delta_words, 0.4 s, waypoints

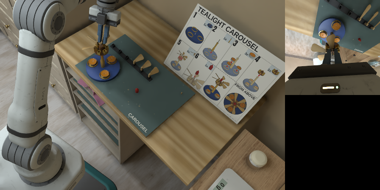R -109 762 717, -12 91 -40, 96 1 -28, 11. Camera 938, 6 85 52, 100 -7 0

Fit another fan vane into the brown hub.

R right 9 up 12 cw 2
